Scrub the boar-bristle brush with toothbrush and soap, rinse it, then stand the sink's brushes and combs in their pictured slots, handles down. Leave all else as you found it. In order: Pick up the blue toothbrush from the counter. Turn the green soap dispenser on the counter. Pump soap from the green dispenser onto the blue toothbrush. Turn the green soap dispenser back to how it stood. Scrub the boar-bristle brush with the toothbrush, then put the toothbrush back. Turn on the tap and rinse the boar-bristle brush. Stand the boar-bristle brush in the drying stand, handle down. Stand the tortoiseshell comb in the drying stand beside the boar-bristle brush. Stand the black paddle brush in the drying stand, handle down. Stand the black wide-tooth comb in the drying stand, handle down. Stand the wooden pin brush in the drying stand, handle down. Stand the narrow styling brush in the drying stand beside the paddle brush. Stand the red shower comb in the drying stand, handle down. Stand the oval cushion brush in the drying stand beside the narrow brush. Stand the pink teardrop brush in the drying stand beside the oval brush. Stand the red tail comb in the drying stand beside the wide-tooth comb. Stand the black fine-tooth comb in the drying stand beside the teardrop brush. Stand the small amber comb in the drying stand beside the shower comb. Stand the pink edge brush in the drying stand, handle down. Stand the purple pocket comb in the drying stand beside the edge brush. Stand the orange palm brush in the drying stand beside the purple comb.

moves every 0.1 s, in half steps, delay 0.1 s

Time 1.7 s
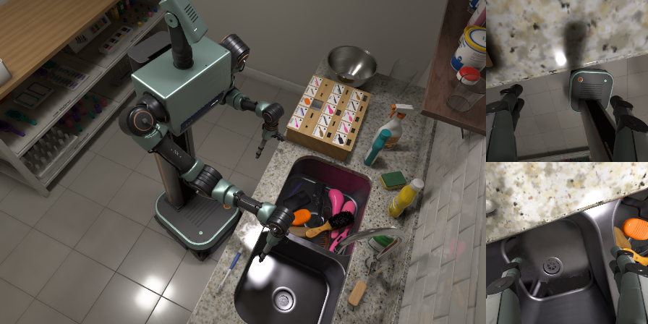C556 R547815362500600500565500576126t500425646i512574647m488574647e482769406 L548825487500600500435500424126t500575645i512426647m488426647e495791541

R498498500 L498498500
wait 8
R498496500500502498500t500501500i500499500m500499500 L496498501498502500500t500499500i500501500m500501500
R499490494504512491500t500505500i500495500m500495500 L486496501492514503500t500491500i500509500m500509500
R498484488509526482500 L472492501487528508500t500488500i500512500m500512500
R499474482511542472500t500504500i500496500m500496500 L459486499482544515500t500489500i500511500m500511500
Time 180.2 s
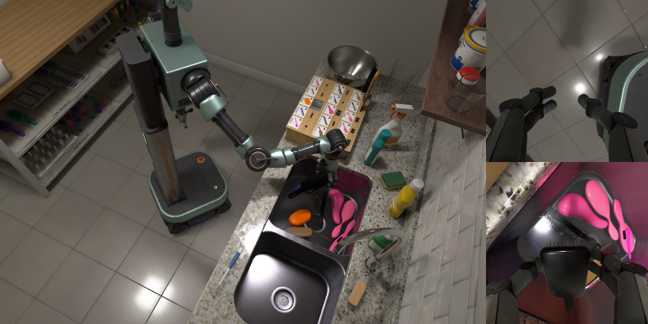C556 R610816441503599486538485409065t500456645i512539646m488539646e531775436 L424948620501599515543514411032t500525645i512476647m488477646e409814593

R543372525489516459500
R540376529488518455500
R536382532488520455500
R530404531491520459500
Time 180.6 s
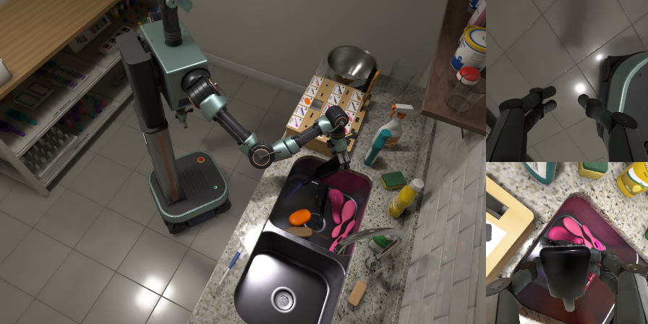C556 R620790446529593476520469407065t500456645i512539646m488539646e534771437 L424948620501599515543514411032t500525645i512476647m488477646e409814593

R523428526492516467500
R511460514496508480500
R501484506499502492500
hold
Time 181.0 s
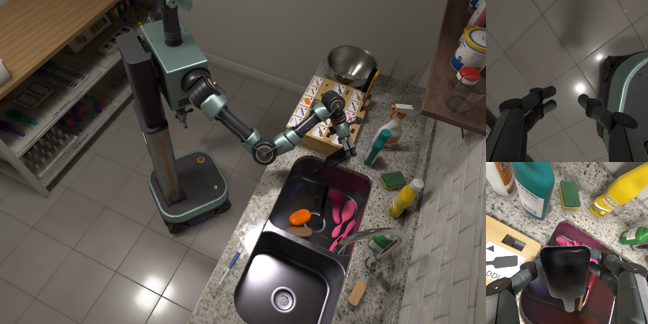C556 R625778450544584468505463407065t500456645i512539646m488539646e538771442 L424948620501599515543513411032t500525645i512476647m488477646e409814593

hold
hold
hold
hold
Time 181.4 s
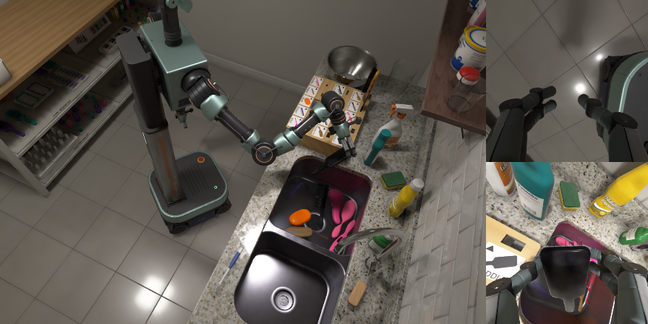C556 R625778450544584468505462407065t500456645i512539646m488539646e538771442 L424948620501599515543514411032t500525645i512476647m488477646e409814593

R496498501
hold
R498498500
hold
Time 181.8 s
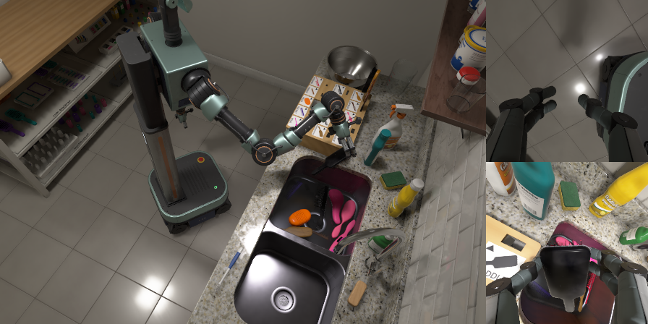C556 R624778450544584468505462407065t500456645i512539646m488539646e538772442 L424948620501599515543514411032t500525645i512476647m488477646e409814593

hold
hold
hold
hold
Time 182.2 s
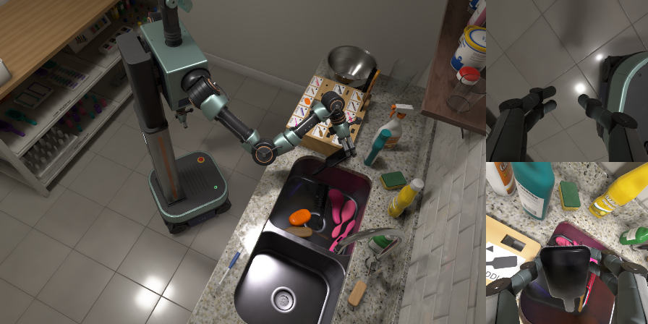C556 R625778450544584468505462407065t500456645i512539646m488539646e538772442 L424948620501599515543514411032t500525645i512476647m488477646e409814593

hold
hold
R496496501
hold
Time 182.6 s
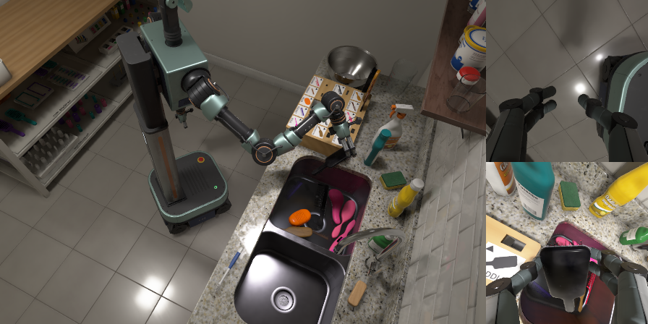C556 R625778450544584468505462407065t500456645i512539646m488539646e538772442 L424948620501599515543514411032t500525645i512476647m488477646e409814593

R499484506499504492500
R503464518500508480500
R508438533502512465500
R510414543503516451500
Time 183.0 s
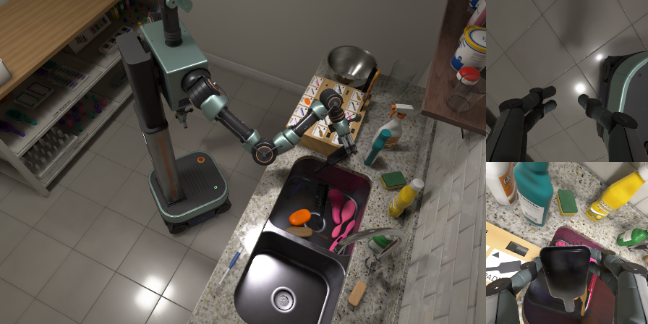C556 R626774452550580467498462407065t500456645i512539646m488539646e538772442 L424948620501599515543514411032t500525645i512476647m488477646e409814593

R511400549505516440500
R511398549509516437500
R509402547511514437500
R507404548511516437500
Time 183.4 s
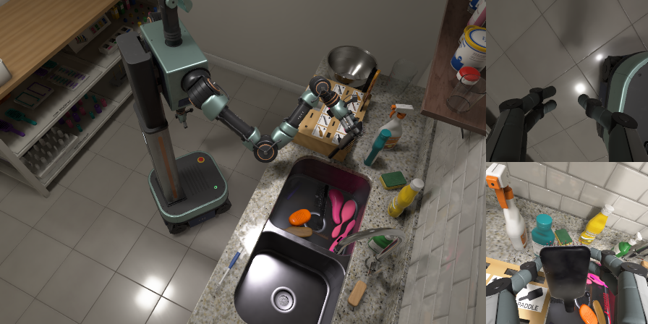C556 R629754462574555462474472408065t500456645i512539646m488539646e539775448 L424948620501599515543513411032t500525645i512476647m488477646e409814593

R504426544512514443500
R504460544519512450500
R504496534518508464500
R501518516
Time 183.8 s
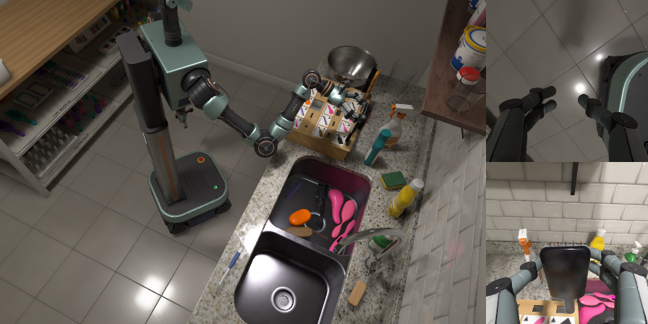C556 R631742471587529459459495409065t500456645i512539646m488539646e540782459 L424948620501599515543513411032t500525645i512476647m488477646e409814593

R498522502503500495500
hold
hold
hold
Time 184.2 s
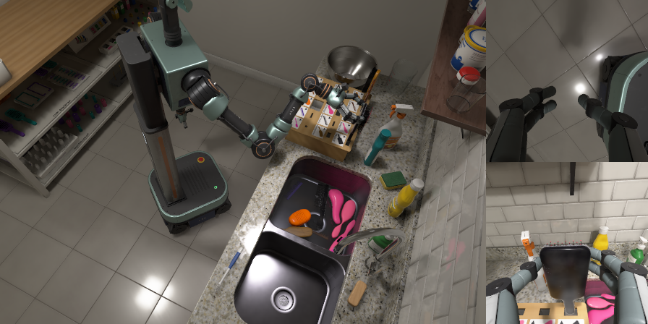C556 R632745472587526459458500409065t500456645i512539646m488539646e537786460 L424948620501599515543514411032t500525645i512476647m488477646e409814593

hold
R496500501
R496502501498502498500
R496504501496504499500
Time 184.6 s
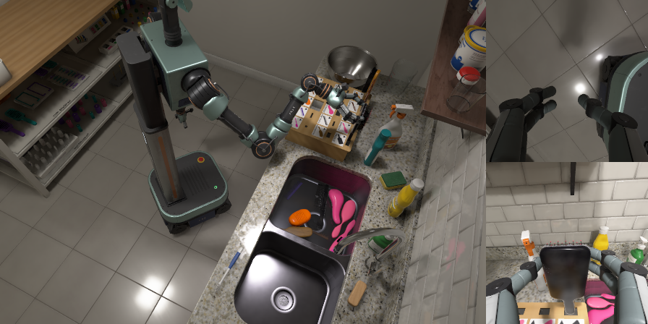C556 R632745472587526459458499409065t500456645i512539646m488539646e537786460 L424948620501599515543513411032t500525645i512476647m488477646e409814593

R496504501496504499500
R496502501498504498500
R494502499497504496500
R496504499498504498500
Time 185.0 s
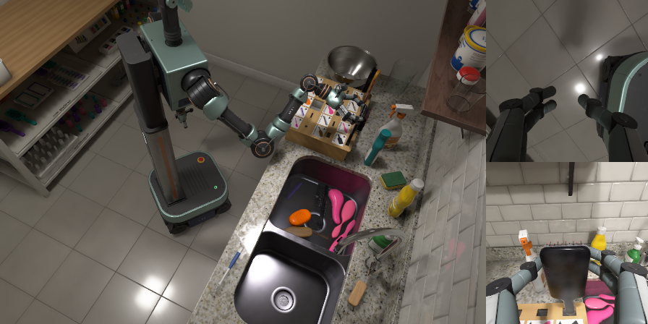C556 R631746472586524456455498411065t500456645i512539646m488539646e536787462 L424948620501599515543513411032t500525645i512476647m488477646e409814593

R496508499
R498510500
R496510501
R496508499
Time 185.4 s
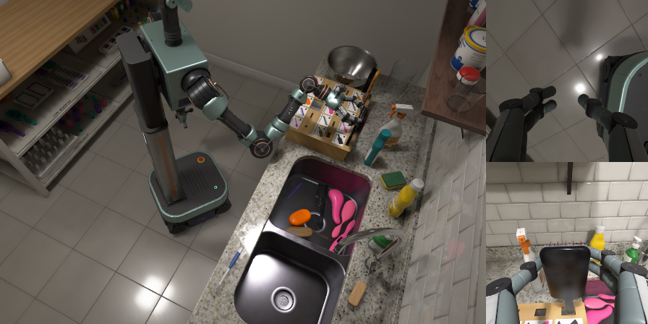C556 R631749472586524455454497411065t500456645i512539646m488539646e535789463 L424948620501599515543513411032t500525645i512476647m488477646e409814593

R496506499
hold
hold
hold
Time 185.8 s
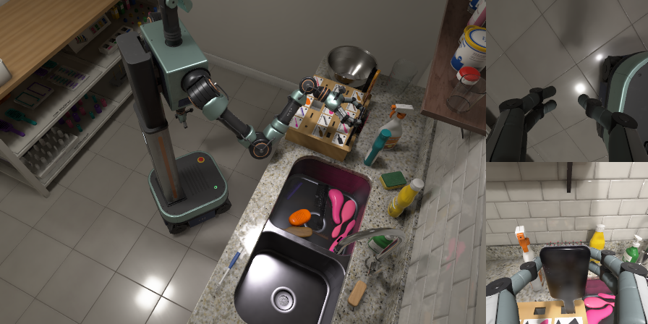C556 R631750472586524455454497411065t500456645i512539646m488539646e534790462 L424948620501599515543513411032t500525645i512476647m488477646e409814593

hold
hold
R498496498
hold
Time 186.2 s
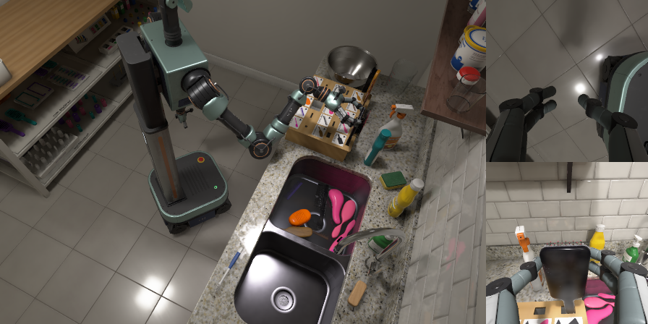C556 R631750472586524455454497411065t500456645i512539646m488539646e534790462 L424948620501599515543513411032t500525645i512476647m488477646e409814593

hold
hold
R498508500
R498522500
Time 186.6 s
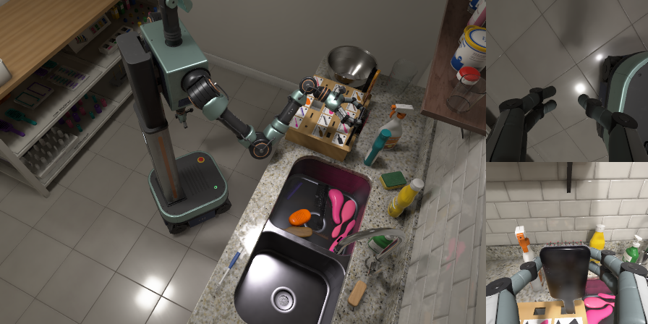C556 R631750471586524455454497411065t500456645i512539646m488539646e534789462 L424948620501599515543513411032t500525645i512476647m488477646e409814593

R498538498500500498500
R498544498502500498500
R495536495506500497500
R492524491508500497500
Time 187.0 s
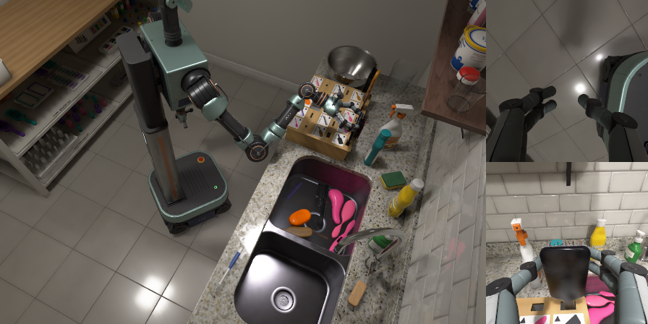C556 R631758471586523455454498411065t500456645i512539646m488539646e531792460 L424948620501599515543513411032t500525645i512476647m488477646e409814593

R492514489509500496500
R492512487509500496500
R492510487509500496500
R492510489509500494500
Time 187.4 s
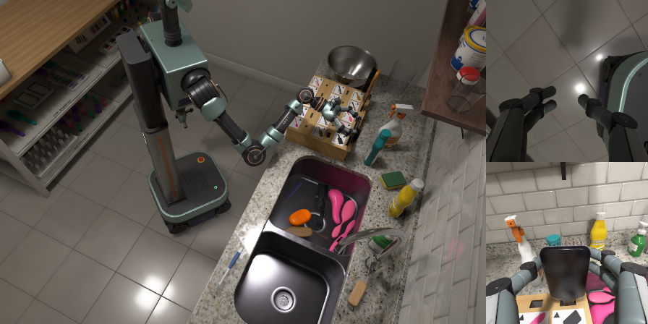C556 R630762469587524456454505411065t500456645i512539646m488539646e528793455 L424948620501599515543513411032t500525645i512476647m488477646e409814593

R492510491508500497500
R495506493506500497500t500519498i500486498m500485498
R495502495t500506500i500495500m500495500
Rt500499500i500501500m500501500
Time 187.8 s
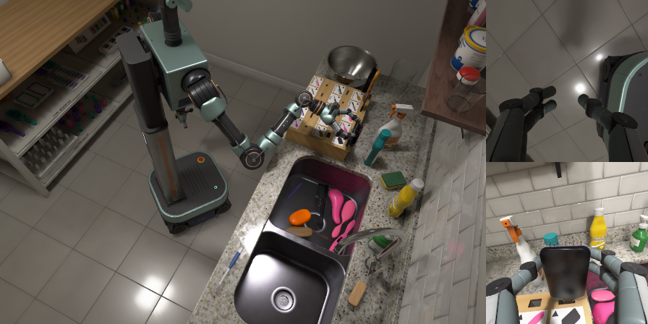C556 R629764467587523457454510412066t500456645i512539646m488539646e526792450 L424948620501599515543513411032t500525645i512476647m488477646e409814593

Rt500498500i500502500m500502500
Rt500497500i500503500m500503500
Rt500497500i500504500m500504500
Rt500494500i500508500m500508500
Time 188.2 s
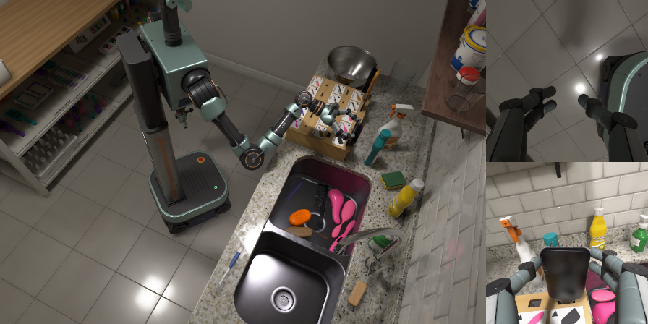C556 R629764467587523457454510412071t500452645i512542646m488541647e525791449 L424948620501599515543513411032t500525645i512476647m488477646e409814593

Rt500498500
hold
hold
hold
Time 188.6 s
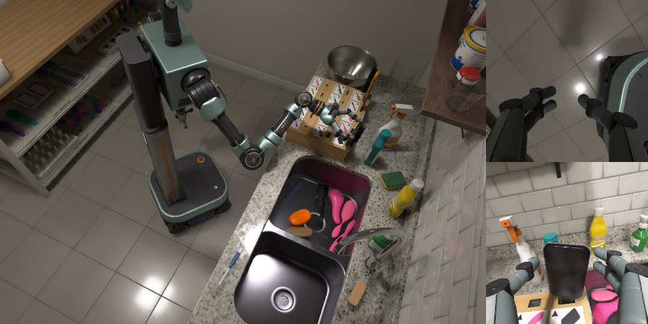C556 R629764467587523457454510412081t500450645i512548646m488548647e525792449 L424948620501599515543513411032t500525645i512476647m488477646e409814593

hold
hold
hold
R485492507
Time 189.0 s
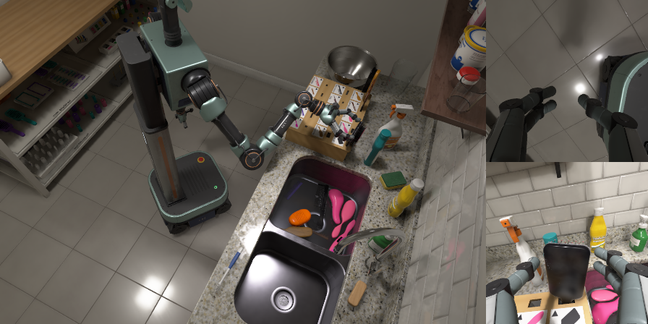C556 R629764467587523457454510412081t500450645i512549646m488548647e525792449 L424948620501599515543513411032t500525645i512476647m488477646e409814593

R470488514
R455482520
R447482520498500502500t500501500i500499500m500499500
R454496502489498516500
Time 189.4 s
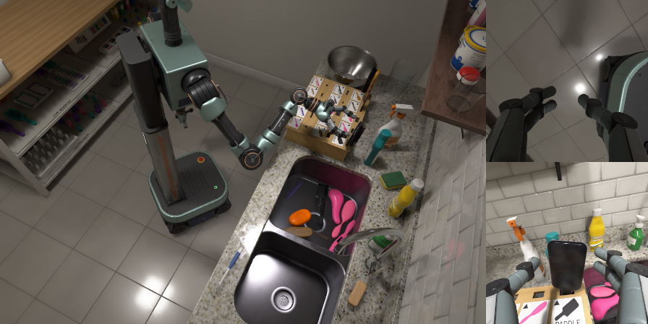C556 R623762470587523457454510412081t500450645i512549646m488548647e524793450 L424948620501599515543513411032t500525645i512476647m488477646e409814593

R466516480476498533500
R480534457462496548500
R488546445455492557500
R490550437455490563500
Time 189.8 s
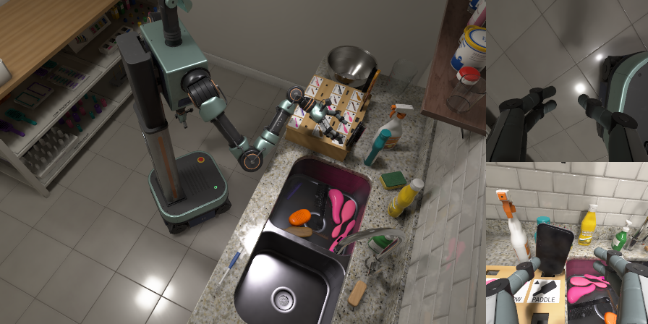C556 R617767466581536454457482411080t500451645i512548646m488548647e524790445 L424948620501599515543513411032t500525645i512476647m488477646e409814593

R488554433457490567500
R486556435464490568500
R485562438470488569500
R485568440478484569500
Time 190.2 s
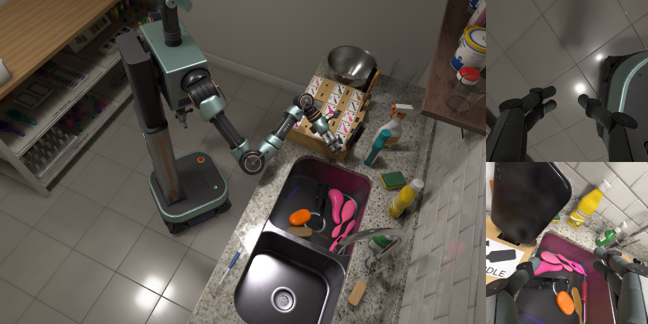C556 R614779452562557446483442420080t500451645i512548646m488548647e525782436 L424948620501599515543513411032t500525645i512476647m488477646e409814593

R484578444484480570500
R484586446492476569500
R487592450500472567500
R494594454509470561500
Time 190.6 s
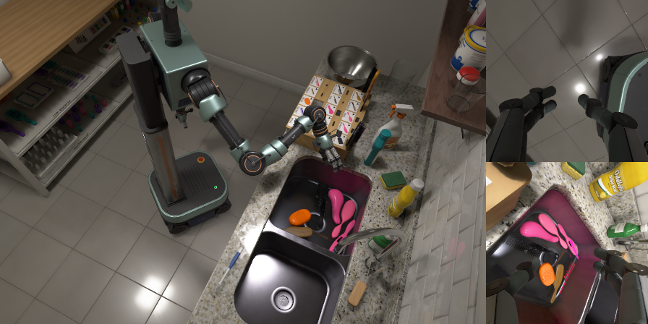C556 R610797441537577448526437426080t500451645i512548646m488548647e525776431 L424948620501599515543513411032t500525645i512476647m488477646e409814593

R499594462516468556500
R503596473521464551500
R505600483524458544500
R505598493525454536500
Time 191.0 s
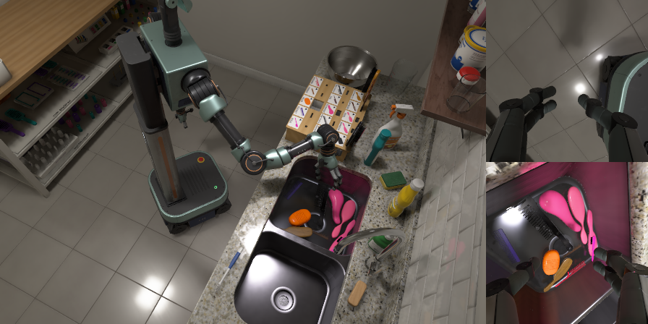C556 R610818434514593465563464431080t500451645i512548646m488548647e526776432 L424948620501599515543513411032t500525645i512476647m488477646e409814593

R502598498528452530500
R496598501531450523500
R494592501530450517500
R492576503526458509500
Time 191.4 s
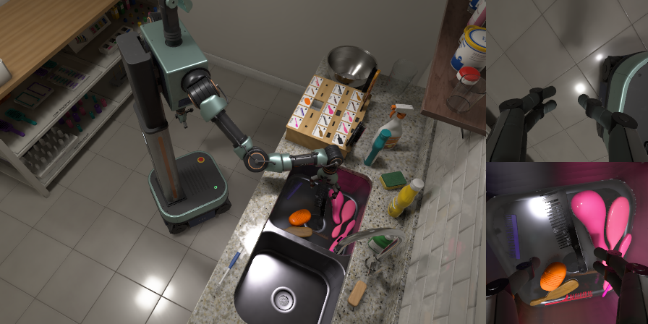C556 R610839434502599488588492453080t500451645i512548646m488548647e529779438 L424948620501599515543513411032t500525645i512476647m488477646e409814593

R492556503519468505500
R494530501511482502500
hold
hold
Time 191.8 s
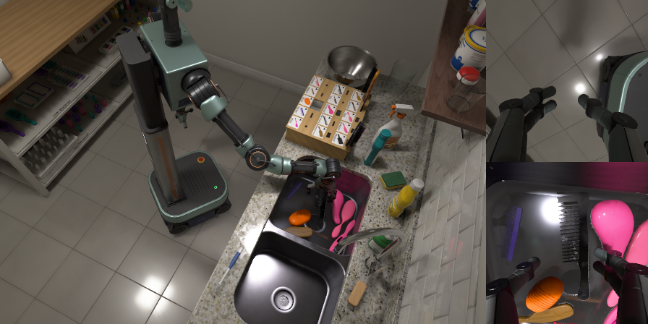C556 R609849434500600500595500470080t500451645i512548646m488548647e531780441 L424948620501599515543514411032t500525645i512476647m488477646e409814593

hold
R494500503t500492500i500509500m500509500
R489504508500502500500t500483500i500517500m500517500
R485506509t500484501i500518500m500519500
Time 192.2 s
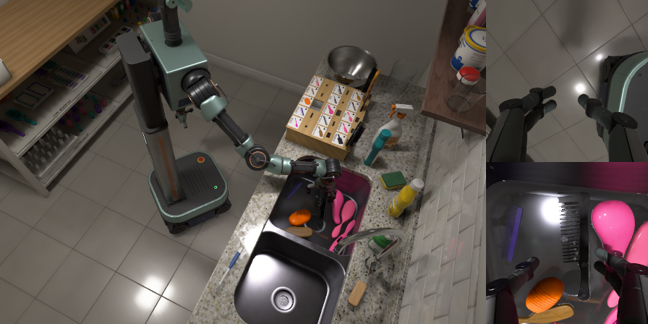C556 R609850435500600500595500470088t500446646i512553647m488552647e531781441 L424948620501599515543514411032t500525645i512476647m488477646e409814593

R487506508t500489501i500513500
R491502506502502498500t500492500
Rt500495499
Rt500498499m500501500
